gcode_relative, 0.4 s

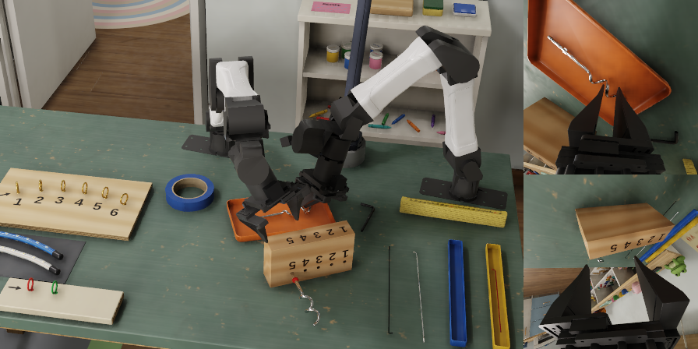R 475 -32 139, 8 53 -84, -76 58 29, 75. L 251 -43 29, 26 -18 -95, -75 58 -31, 22. Camera 1741 314 1218, -77 -23 -59, -30 95 1

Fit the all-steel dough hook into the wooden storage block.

T1 G91 G1 X-2.5 Y-5.2 Z5.9 A-0.8 B-2.8 C5.6 S75.0
T2 G91 G1 X6.7 Y-5.9 Z-10.7 A-0.8 B-0.7 C0.1 S0.0
